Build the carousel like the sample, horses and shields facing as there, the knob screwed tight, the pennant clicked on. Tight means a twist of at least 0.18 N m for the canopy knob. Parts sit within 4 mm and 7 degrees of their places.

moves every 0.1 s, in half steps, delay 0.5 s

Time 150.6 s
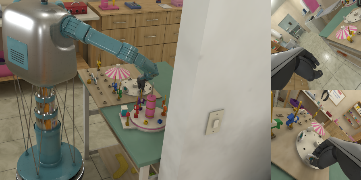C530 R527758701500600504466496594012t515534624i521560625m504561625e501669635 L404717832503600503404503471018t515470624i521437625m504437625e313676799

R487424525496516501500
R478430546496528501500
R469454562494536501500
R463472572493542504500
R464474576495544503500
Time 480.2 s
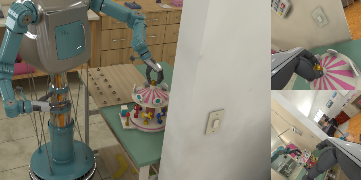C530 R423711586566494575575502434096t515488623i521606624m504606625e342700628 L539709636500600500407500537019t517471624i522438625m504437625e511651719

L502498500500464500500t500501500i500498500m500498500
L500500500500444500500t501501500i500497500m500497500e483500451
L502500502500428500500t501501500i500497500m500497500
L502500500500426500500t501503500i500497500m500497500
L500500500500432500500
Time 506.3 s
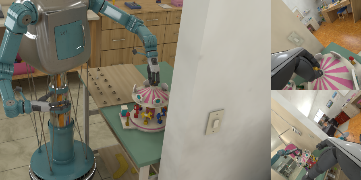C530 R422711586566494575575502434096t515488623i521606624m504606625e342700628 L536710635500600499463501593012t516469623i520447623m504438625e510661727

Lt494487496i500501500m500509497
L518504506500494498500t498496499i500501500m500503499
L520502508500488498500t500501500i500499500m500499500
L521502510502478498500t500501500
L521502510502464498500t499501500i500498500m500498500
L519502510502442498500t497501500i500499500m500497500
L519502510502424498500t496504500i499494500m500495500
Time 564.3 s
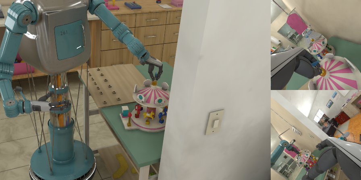C530 R422711586566494575575502434096t515488623i521606624m504606625e342700628 L540703636509600502408509461004t516464624i521446625m504443625e494665695

L502502500t500492498i500504499m501503500
L500500502t500499500i500501500m500501500
Lt500501500i500499500m500500499
L498502502t500501500i500498500m500499499
L498492502t500502500i500498500m500498500
L500478502t500502500i500497500m500497500
L500456502t499507500i499491500m500492500
L500442500t499507500i500490500
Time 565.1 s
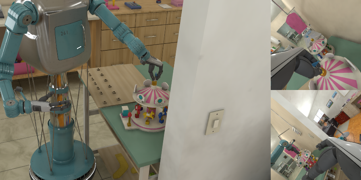C530 R423712586566494575575502434096t515488623i521606624m504606625e342700628 L541702636507600503408508461006t517465625i521445625m504443625e494664695

L500448498
L500464500
L500482500
hold
Lt499500500
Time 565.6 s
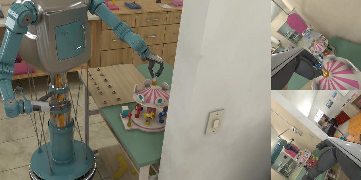C530 R423711586566494575575502434096t515488623i521606624m504606625e342700628 L540694637507600503408507461020t516471625i521436625m503435625e495662695

Lm501499501
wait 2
Le509490504
L500500498e519476510
Le526462515
Le526458515
Le523456513
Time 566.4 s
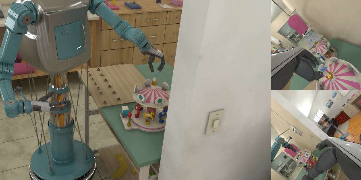C530 R423711586566494575575502434096t515488623i521606624m504606625e342700628 L540690637507600503408507461026t515474625i521433625m504432626e496660695

Le521454510
Le518450508
Le515446503
Le511446504
Le506450501
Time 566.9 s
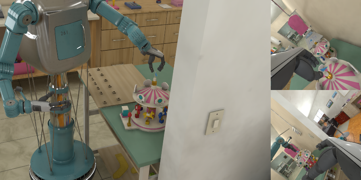C530 R423711586566494575575502434096t515488623i521606624m504606625e342700628 L540690637507600503408508461026t515474625i521433625m504432626e502651697

Le503446495
Le499446496
Le496448491
L498500500e492448490
L500500502e490452490
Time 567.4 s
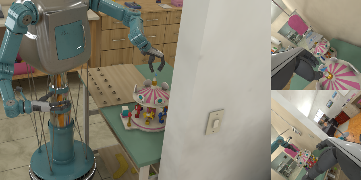C530 R423711586566494575575502434096t515488623i521606624m504606625e342700628 L540690637507600503408508461026t515474625i521433625m504432626e505640698

Le492470494
hold
hold
hold
L500498500
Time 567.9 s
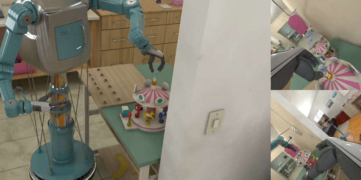C530 R423711586566494575575502434096t515488623i521606624m504606625e342700628 L540690637507600503408508461026t515474625i521433625m504432626e504624696

L500488500
L500472500
L500446500
L500422500
L500410500
L498414500e491450506
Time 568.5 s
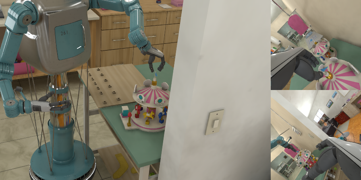C530 R423711586566494575575502434096t515488623i521606624m504606625e342700628 L540689637507600503408507461026t515474625i521433625m504432626e503623695

L500434500e491460504
L500458500e495478503
L500482500
hold
hold
